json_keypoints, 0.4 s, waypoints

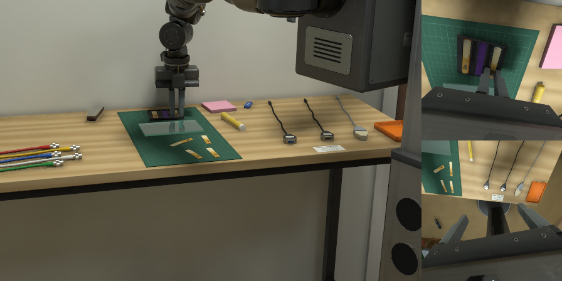R 315 -35 306, 0 0 -100, 0 -100 0, 110. L 648 113 16, 1 -1 -100, -44 -90 0, 11. Base. Camera -847 1077 555, 77 -55 -33, -58 -81 1
{"right": {"points": [314.9, -35.0, 426.2, 315.0, 29.9, 306.2, 314.9, -100.1, 306.2]}, "left": {"points": [646.1, 113.9, 136.4, 640.6, 98.8, 16.4, 654.4, 126.6, 16.3]}, "base": [0.0, 0.0, 0.000]}

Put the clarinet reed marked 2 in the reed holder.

{"right": {"points": [314.8, -34.8, 426.2, 314.9, 30.2, 306.2, 314.8, -99.8, 306.2]}, "left": {"points": [646.5, 112.8, 136.1, 639.6, 96.1, 16.1, 655.6, 128.4, 16.1]}, "base": [0.2, 0.0, 0.000]}
